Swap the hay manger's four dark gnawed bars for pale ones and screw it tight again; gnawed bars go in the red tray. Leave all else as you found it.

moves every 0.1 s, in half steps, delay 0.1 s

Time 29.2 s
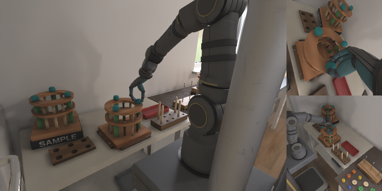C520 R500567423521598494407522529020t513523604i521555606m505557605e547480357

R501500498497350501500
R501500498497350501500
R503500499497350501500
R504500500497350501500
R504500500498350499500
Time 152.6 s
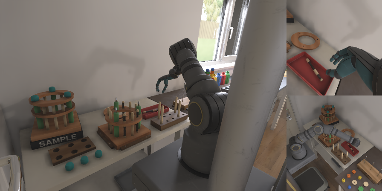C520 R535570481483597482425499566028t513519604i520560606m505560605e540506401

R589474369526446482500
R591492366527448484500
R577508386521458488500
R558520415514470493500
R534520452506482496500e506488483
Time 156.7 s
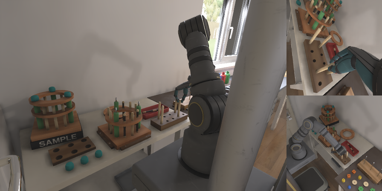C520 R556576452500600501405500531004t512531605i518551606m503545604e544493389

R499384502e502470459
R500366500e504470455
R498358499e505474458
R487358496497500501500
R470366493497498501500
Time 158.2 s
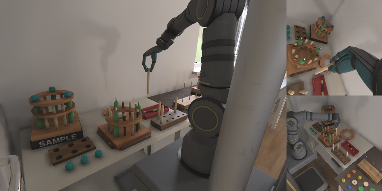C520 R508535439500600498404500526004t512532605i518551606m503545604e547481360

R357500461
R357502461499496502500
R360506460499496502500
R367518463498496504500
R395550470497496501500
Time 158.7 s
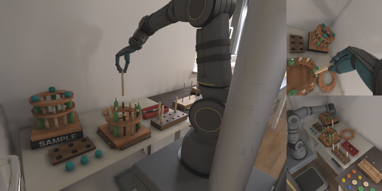C520 R475536430500600496403501523004t512532605i518551606m503545604e540482361

R427582481
R465592490499498502500
R487580496
R500550500
hold
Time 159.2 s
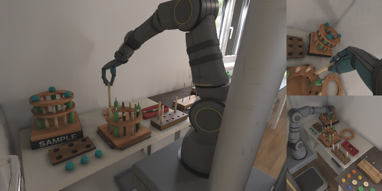C520 R466550427499600495402500522004t512532605i518551606m503545604e535483363

hold
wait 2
R504502502
R506504501
R506506501
R504508502
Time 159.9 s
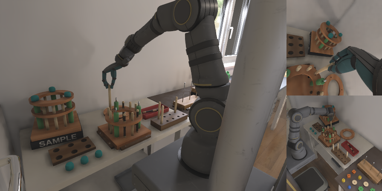C520 R466553427499600496402500522004t512532605i518551606m503545604e534483363

R502506501
hold
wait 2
R502500501
R502502501
R502504501
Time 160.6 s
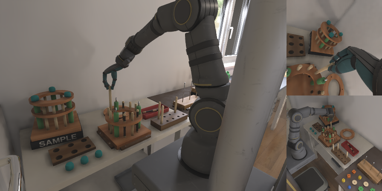C520 R467554427499600496402500522004t512532605i518551606m503545604e534483364

R502508501
R502510501
R502510501
R502510501
R502510501
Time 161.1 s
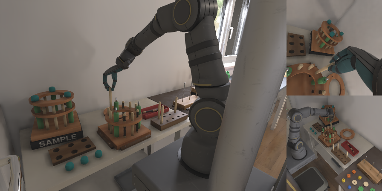C520 R467555427499600495402500522004t512532605i518551606m503545604e534483364

R499510502
hold
hold
R502500501
hold
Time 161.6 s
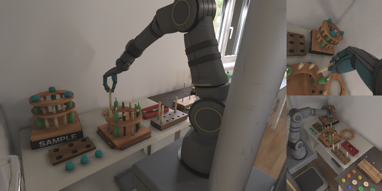C520 R467557427499600496402500522004t512532605i518551606m503545604e533484364

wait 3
R499520502e487504500
R499544502498500499500
R499564502
R498572504
R501564503
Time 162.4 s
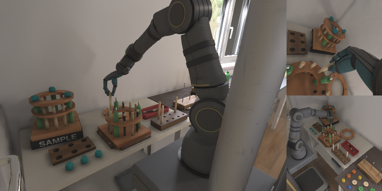C520 R467564427499600495402500522004t512532605i518551606m503545604e530485366

R501552503498500499500
R499530502
hold
hold
R502500501
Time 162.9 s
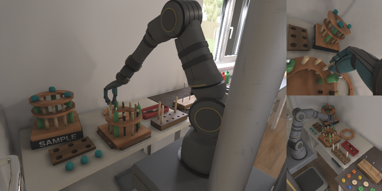C520 R467573427500600494402501522004t512532605i518551606m503545604e527487368

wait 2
R500500500
R500504500
R500508500
R502512501
R501512503
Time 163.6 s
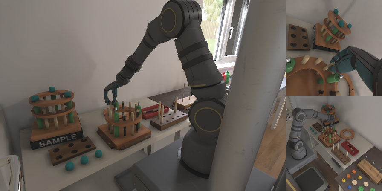C520 R467574427500600494402501522004t512532605i518551606m503545604e527487368

R499514502
R499514502
R500512500
R502510501
hold
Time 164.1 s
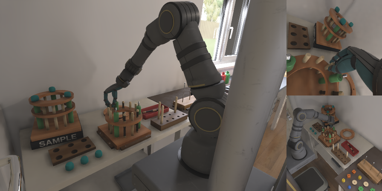C520 R467577427500600494402501522004t512532605i518551606m503545604e526488370

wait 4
R502502501
hold
hold
hold
Rt500500499i500499500m500499500
R499502502500502500500t501500500i500499500m500501500
Rt500499500i500501500
R499500502500504500500t500499500i500502500m500502500
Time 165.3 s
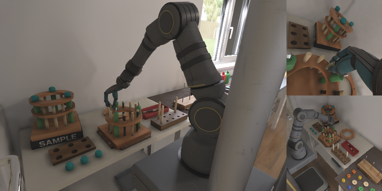C520 R467578427499600494403501522005t512531605i518552606m503544603e526488370

R502496501t500498500i500503500m500503500
R502490501t500497500i499503500m499504501
R504464495502506501500t500490499i500508499m500510501
R510438489502514501500t501488499i501510499m501514501
R521432475503530499500i502507499m502511501
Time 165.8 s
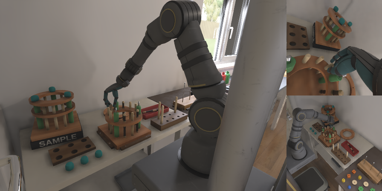C520 R467573427499600495404500527021t512523605i518559605m503554604e529486367

R531442462501544498500t501495500i502502500
R538454454504554497500i501498500
R538462452504558497500
R538474447503558499500m501501500
R537486445503556499500
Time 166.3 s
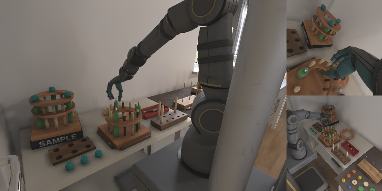C520 R474563418500600497417502556030t513518605i520561605m505560605e542481357

R540492444503556499500e562498450
R541498446505556498500e544502441
R541510451505550498500e528502442
R537522455504542497500
R525522472501528498500
